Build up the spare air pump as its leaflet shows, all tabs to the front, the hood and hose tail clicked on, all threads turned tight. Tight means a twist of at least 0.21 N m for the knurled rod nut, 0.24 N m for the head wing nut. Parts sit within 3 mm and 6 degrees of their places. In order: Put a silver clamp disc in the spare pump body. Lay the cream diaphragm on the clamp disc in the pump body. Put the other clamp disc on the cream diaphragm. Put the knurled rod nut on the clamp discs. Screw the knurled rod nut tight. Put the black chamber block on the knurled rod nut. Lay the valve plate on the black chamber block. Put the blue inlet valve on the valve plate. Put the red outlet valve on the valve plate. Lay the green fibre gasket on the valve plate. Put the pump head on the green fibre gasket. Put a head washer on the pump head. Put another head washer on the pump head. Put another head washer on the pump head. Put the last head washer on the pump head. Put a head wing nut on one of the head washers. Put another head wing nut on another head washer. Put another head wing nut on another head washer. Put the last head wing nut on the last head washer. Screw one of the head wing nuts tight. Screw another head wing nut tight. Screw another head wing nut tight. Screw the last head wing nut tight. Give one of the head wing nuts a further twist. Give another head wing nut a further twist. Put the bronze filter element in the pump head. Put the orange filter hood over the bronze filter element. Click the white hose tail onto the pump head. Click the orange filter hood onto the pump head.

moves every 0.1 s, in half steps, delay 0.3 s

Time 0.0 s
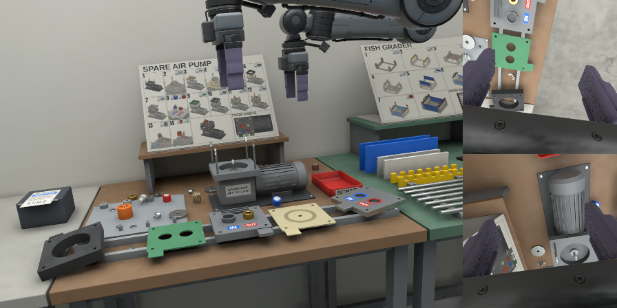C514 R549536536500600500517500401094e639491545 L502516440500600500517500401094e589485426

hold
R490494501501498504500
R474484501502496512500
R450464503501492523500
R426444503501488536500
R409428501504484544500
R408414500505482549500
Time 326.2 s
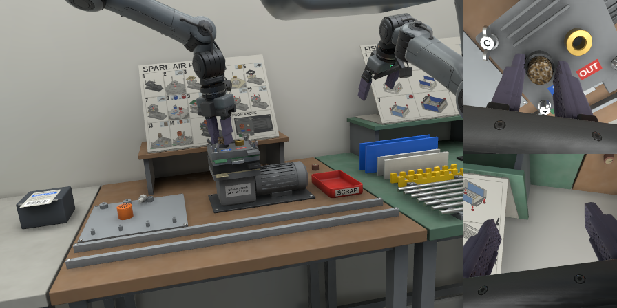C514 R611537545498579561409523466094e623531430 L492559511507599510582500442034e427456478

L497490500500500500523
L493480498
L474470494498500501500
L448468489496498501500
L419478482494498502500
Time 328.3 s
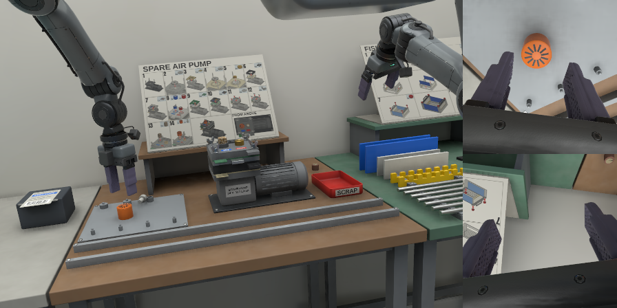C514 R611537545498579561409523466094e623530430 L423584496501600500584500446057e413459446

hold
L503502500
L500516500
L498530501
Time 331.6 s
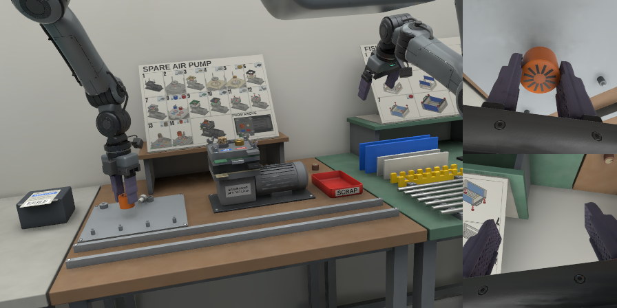C514 R611537545498579561409523466094e623530430 L425589496500600500584500446040e415463450

L571426516
L575430517499502498500
L581434518e506480532
L582440516e512480545
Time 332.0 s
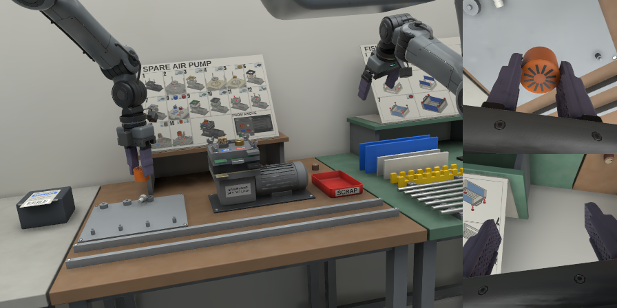C514 R611537545498579561409523466094e623530430 L438571499500600501583501445040e413457446

L585446519
L589450521500502500500
L593458520
L596466520499502498500
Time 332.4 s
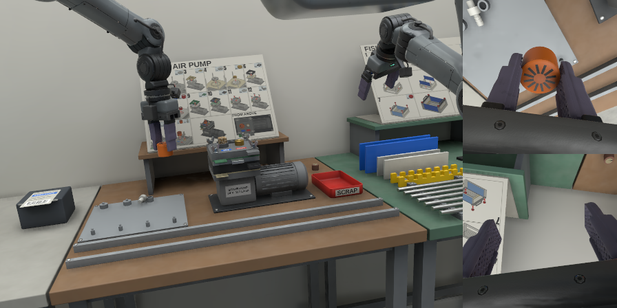C514 R611537545498579561409523466094e623530430 L456557503500600500583500444040e414453452

L596476520e545490583
L592484521500502500500
L575498517
L554508511500502500500
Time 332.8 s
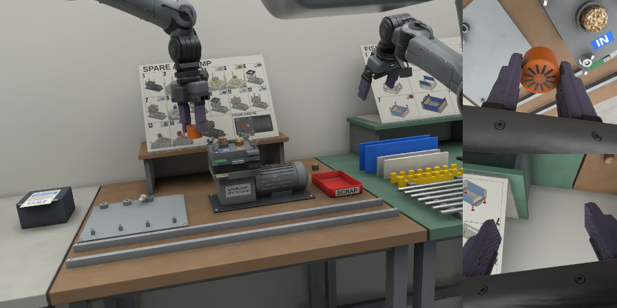C514 R611537545498579561409523467094e623530430 L477548508501600500582500443040e420451467

L529512507
L511510504
L503506500
hold
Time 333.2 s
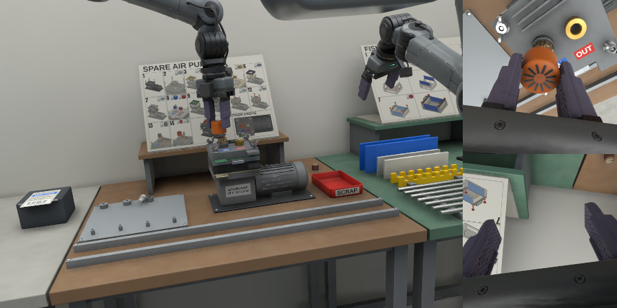C514 R611537545498579561409523466094e623531430 L492548511500600500582500442040e430451482

hold
hold
L498506501
L498512501
L500516500
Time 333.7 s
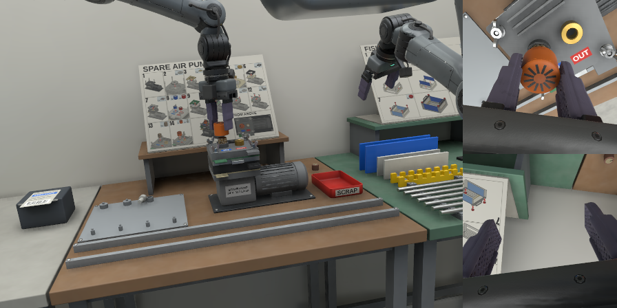C514 R611537545498579561409523466094e623531430 L492549511500600500582500442040e431452483

L500520500
L500528500
L500532500
L500526500
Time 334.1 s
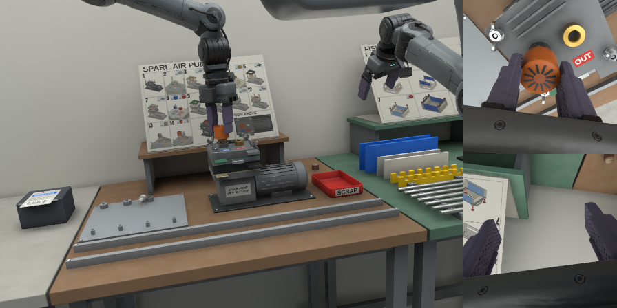C514 R611537545498579561409523466094e623531430 L492552511500600500581500442040e431453483

L500514500
L500506500
hold
hold
